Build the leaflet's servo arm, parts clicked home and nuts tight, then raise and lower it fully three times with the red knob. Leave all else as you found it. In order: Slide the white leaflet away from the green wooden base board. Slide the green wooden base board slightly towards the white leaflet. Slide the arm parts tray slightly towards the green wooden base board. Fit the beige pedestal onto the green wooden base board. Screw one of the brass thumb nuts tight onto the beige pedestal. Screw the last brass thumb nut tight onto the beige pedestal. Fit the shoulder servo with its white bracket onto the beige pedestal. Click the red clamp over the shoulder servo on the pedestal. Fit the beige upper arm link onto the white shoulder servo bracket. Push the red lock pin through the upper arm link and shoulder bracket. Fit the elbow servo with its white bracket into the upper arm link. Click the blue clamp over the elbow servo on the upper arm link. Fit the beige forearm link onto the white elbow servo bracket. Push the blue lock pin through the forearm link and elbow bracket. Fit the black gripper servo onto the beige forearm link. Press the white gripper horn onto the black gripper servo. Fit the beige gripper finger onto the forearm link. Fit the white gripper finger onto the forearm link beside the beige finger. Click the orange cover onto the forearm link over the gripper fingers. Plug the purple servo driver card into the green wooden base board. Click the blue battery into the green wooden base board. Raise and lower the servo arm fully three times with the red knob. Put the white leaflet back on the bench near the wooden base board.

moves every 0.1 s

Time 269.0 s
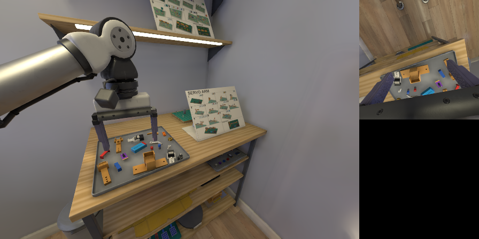C523 R468546318500600500407500463110e423531254 E479523

hold
R500499500
R500495500e500495500
R500489500e500489500
R500484500e500483500
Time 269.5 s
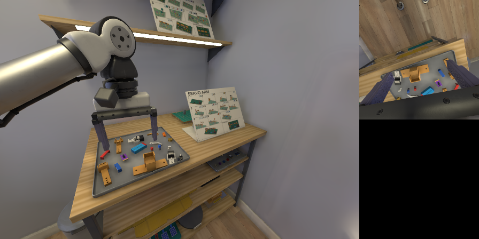C523 R468546318500600500407500463110e423531254 E479523

R500480500e500480500
R500475500e501477501
R500472500e502476501
R500475500e501477501
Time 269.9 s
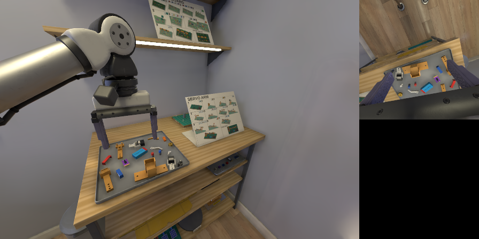C523 R468545318500600500407500463110e423530255 E479523

R500478500e500478500
R500479500e500478500
R500478500e500478500
R500477500e500478500
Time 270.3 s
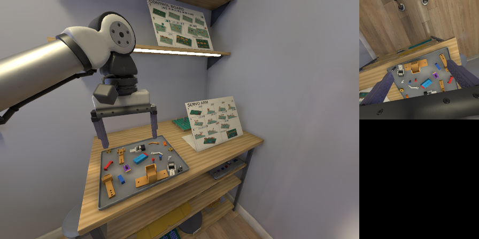C523 R468544318500600500407500463110e423530255 E479523

R500478500e500478500
R500480500e500479500
R500481500e499480500
R500479500e500479500
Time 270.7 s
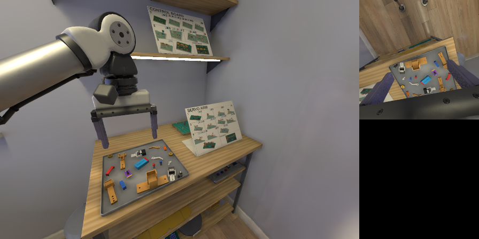C523 R468545318500600500407500463110e423530255 E479523

R500479500e500478500
R500478500e500478500
R500478500e500478500
R500478500e500478500
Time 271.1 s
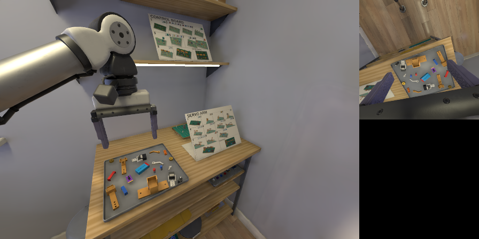C523 R468545318500600500407500463110e423530255 E479523

R500478500e500478500
R500478500e500478500
R500478500e500478500
R500479500e500478500
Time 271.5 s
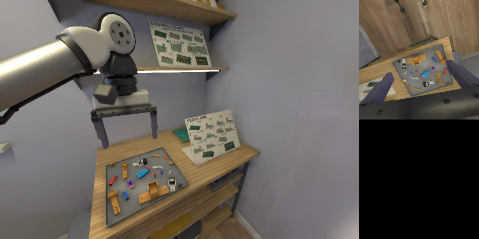C523 R468545318500600500407500463110e423530255 E479523

R500479500e500478500
R500481500e499479500
R500484500e498480499
R500490500e498486499
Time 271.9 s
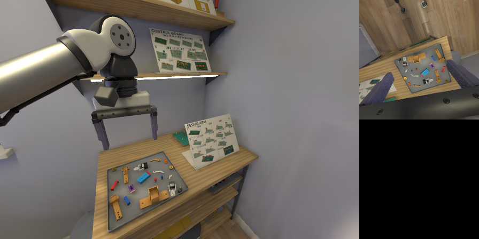C523 R468546318500600500407500463110e423531254 E479523

R500495500
hold
hold
hold
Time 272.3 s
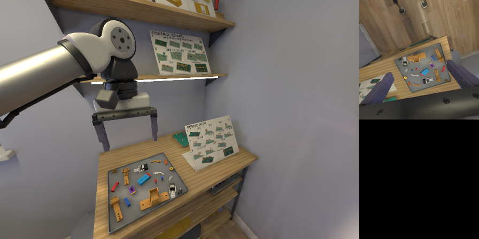C523 R468547318500600500407500463110e422531254 E479523

hold
B501498500
B504494501
B507489503
B510485504
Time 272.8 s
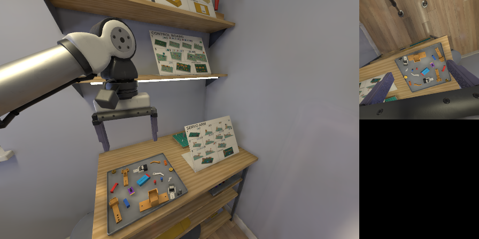C523 R468546318500600500407500463110e423531255 E479523

B512481505
B515476505
B518472506
B520468507
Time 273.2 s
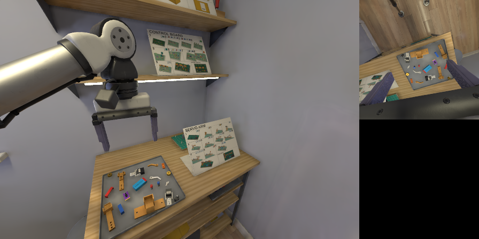C523 R468546318500600500407500463110e423531255 E479523

B522465508
B524462509
B526460510
B528458510
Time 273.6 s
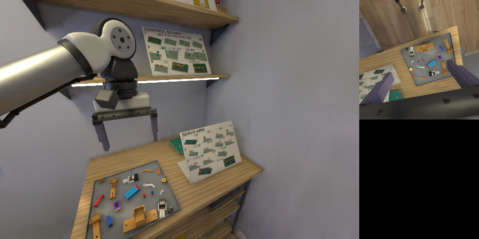C523 R468546318500600500407500463110e422531254 E479523

B529456510
B529454510
B530454511
B530454511
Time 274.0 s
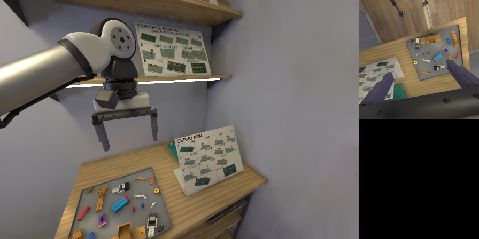C523 R468546318500600500407500463110e422531254 E479523

B530454511
B529454511
B529455510
B528457510
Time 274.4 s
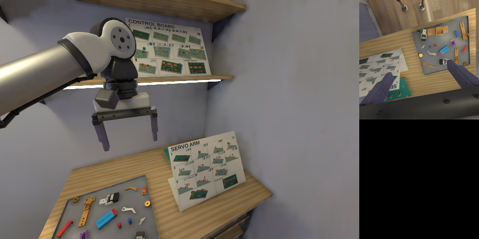C523 R468546318500600500407500463110e422531254 E479523

B526459509
B525462509
B523464508
B521468508
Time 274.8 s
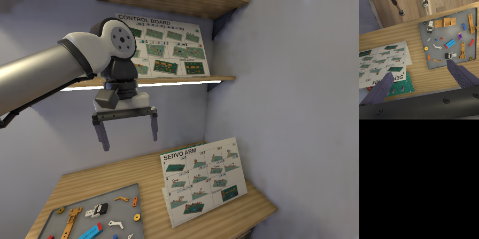C523 R468546318500600500407500463110e422531254 E479523

B518471507
B516475506
B513479505
B510484504
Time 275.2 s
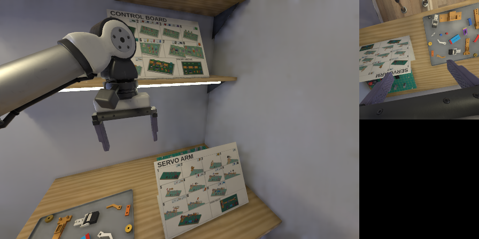C523 R468546318500600500407500463110e422531254 E479523

B507489502
B505493501
hold
hold
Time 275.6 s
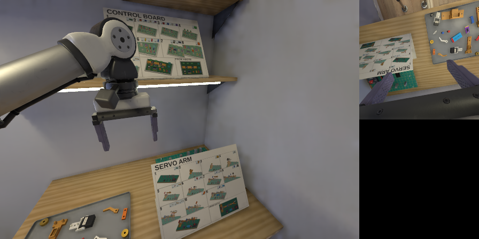C523 R468546318500600500407500463110e422531254 E479523

hold
hold
hold
hold
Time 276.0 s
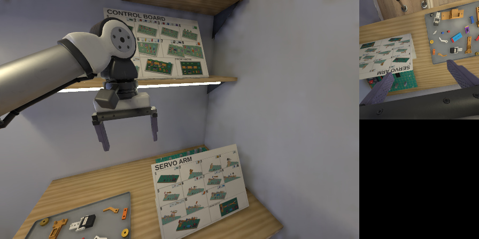C523 R468546318500600500407500463110e422531254 E479523

E507512
E522539
E542572
E557598
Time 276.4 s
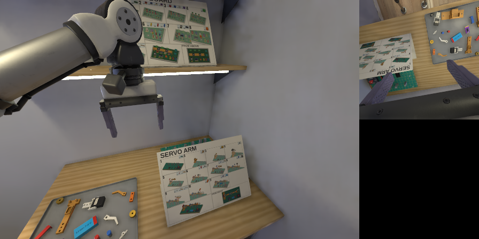C530 R474544320500600500405500470110e424528260 E482530

E561605
E552590
E534558
hold
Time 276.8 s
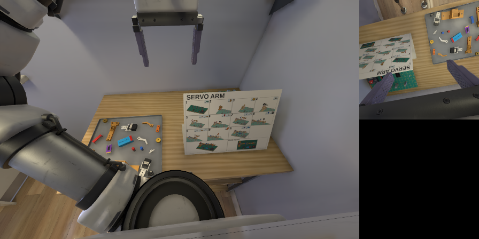C552 R496536328500600500400500492110e434521281 E495552

hold
hold
hold
hold
hold
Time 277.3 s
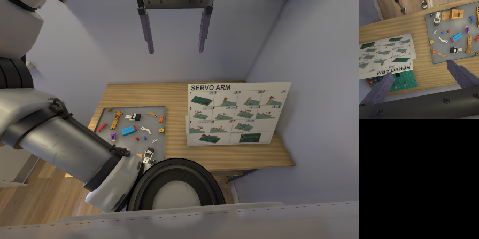C554 R498535329500600500400500494110e435520283 E497554

R505497499499496499460
R512495497497490498460e507495506
R523499494493480498460e510497513
R530507492490472497460e510500518
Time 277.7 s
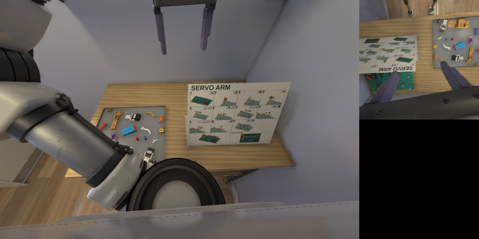C554 R504535327503600494403501475079e437519285 E497554

R533515490488466497500e508502516
R532519490486464497500e506503513
R531522493485463499500e505509519
R532524498484463501500e506519531
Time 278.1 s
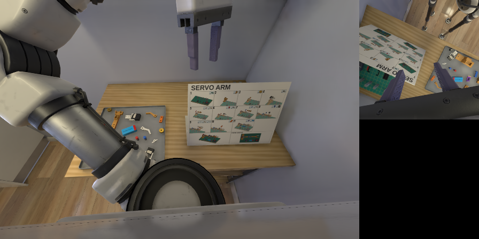C554 R517543324512597478428493431060e440520292 E497554

R537526506483464502500e511527543
R542527514482465503500e517533550
R548527522483467504500e526526548
R551526528484470505500e533524545
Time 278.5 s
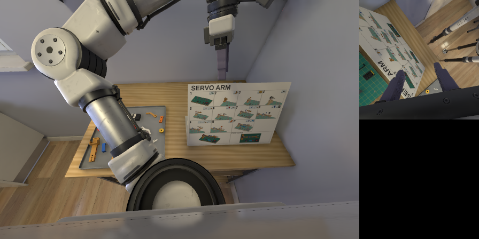C554 R535554330521590463467471410060e447531310 E497554

R553525533486474506500e540516539
R551524535487478505500
R545521532490483505500
R538518528493487503500
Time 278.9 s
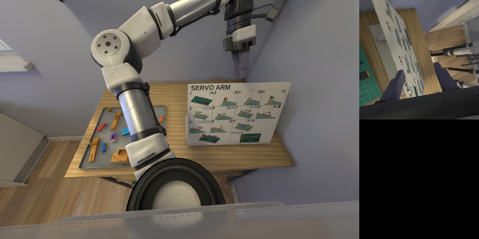C554 R555563343525585453496453412060e464536324 E497554

R527515521496491502500
R517513515498494501500
R508508508
R503503503500499500500
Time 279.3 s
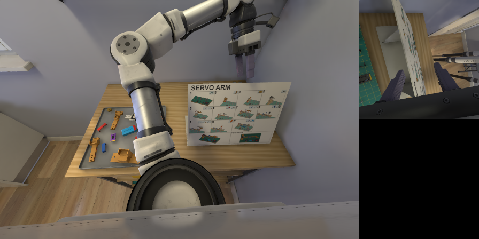C554 R561567348527584452503450414060e472539329 E497554

R500500500
hold
R500500500
R501505500500500499500
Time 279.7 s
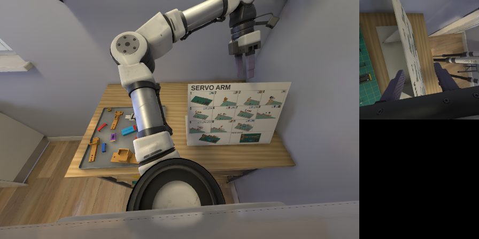C554 R561567348528584453503450414060e472539329 E497554

R501512499500500498500
R501518499501500498500
R501521499501500498500
R501521499
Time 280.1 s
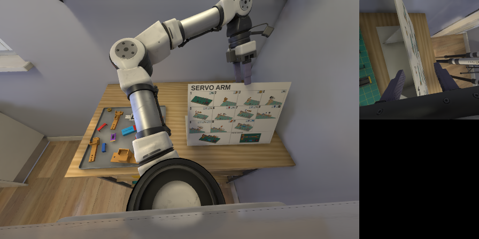C554 R562575348530583453502450413060e469542330 E497554

R500521499500500499500
R500519500
R500516501
R500509500
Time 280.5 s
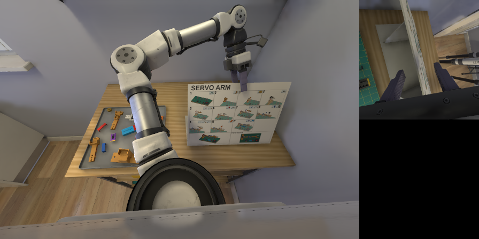C554 R562582348530583453501450413060e468546330 E497554

hold
R500500500
hold
R500500500500500500460
R500500500500500500460
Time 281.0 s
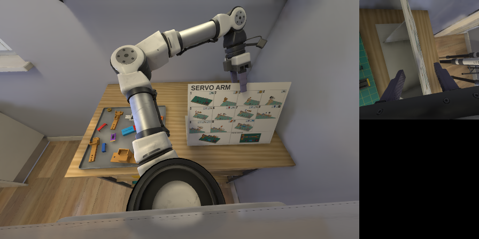C554 R562582348530583453501450413059e467547330 E497554

R500500500500500500460
R500500500500500500460
R500500500500500500462
Re501496499
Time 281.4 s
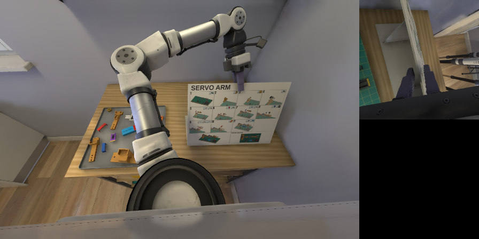C554 R562582348530583453501450413020e467547330 E497554

hold
hold
hold
hold
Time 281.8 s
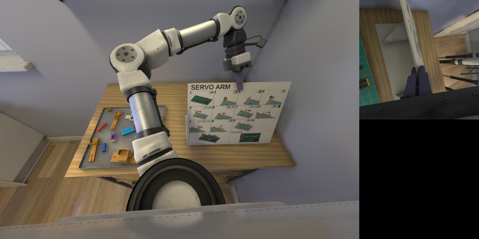C554 R562582348530583453502450413003e468545330 E497554

R500500500
R500495499
R499490498501499500500
R495490495500495500500
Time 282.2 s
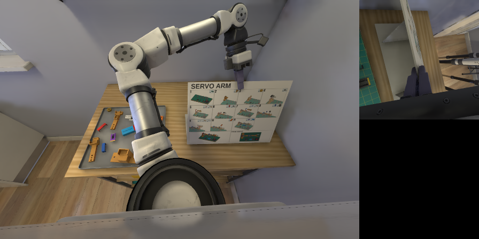C554 R562580347531583454503451413003e467544330 E497554

R491494492499491500500
R488498490499487499500
R487499487499485500500e470501485
R488499484499483500500e469506485
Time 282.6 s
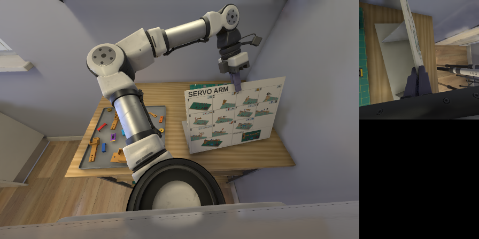C554 R557579343539583461519451415003e457543324 E497554

R490499483499482500500e471502482
R493499482499481500500e473496479
R495499481499482500500e476497480
R498498481499482500500e480500484
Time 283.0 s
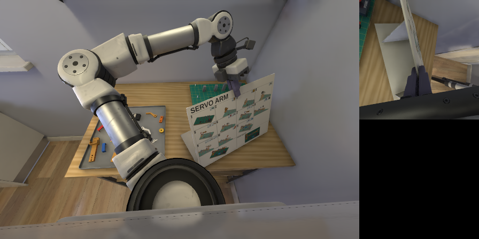C554 R555579335549583473541451423003e446543316 E497554

R501499481499482500500e483498484
R505499481499481500500e487495485
R508499480499481500500e491495488
R511498479499482500500e495494492
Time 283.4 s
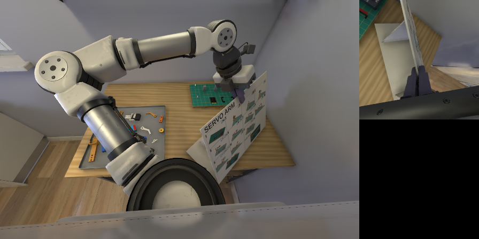C554 R557579327554583487561450438003e440541310 E497554

R513499479499482500500e499493496
R517499479499482499500e504493500
R520499478499481499500e510493505
R524500477498482500500e517490510
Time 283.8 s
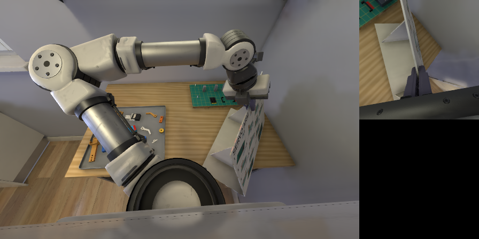C554 R564579319556583502575450457003e441537309 E497554

R527499477498482500500e525486514
R530499478499482499500e532482515
R533498478499481499500e540480517
R536499477499482499500e550479519
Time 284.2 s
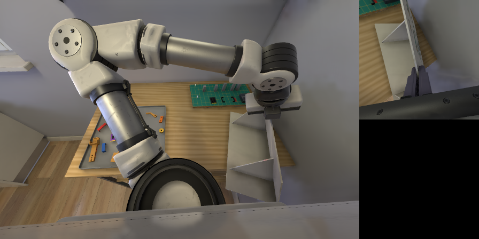C554 R577579310554583516584450479003e454529314 E497554

R538499478499482499500e557481520
R536499480499484499500e558488519
R533499483498486499500e556496518
R526501487498490499500e547503515
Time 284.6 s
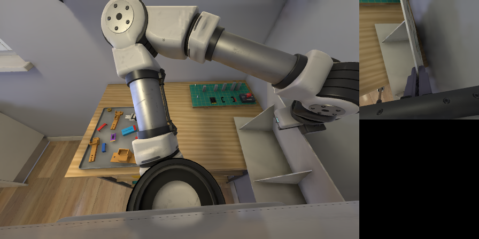C554 R591579303549583527586450498003e478523322 E497554

R520504491499493499500e536508514
R510507495499496500500e522512512
R504508498e510513510
R500506500e502509506
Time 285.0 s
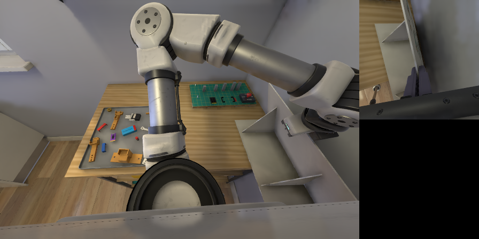C554 R595582301547583530587450503003e489526326 E497554

Re499505503
hold
hold
R500502500499500499540
R500502500499500499540
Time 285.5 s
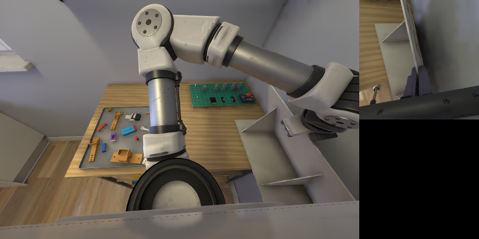C554 R595582301547583530586450502003e489527327 E497554

R500502500499500499540
R500501500499500499540
R500500500500500500535
hold
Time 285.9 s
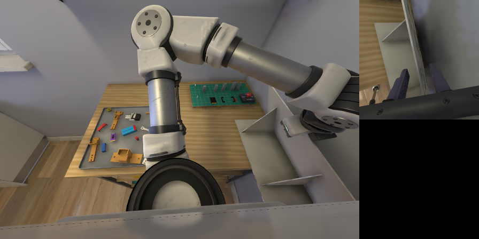C554 R595582301547583529586450503043e489527327 E497554

R500500500
hold
hold
hold
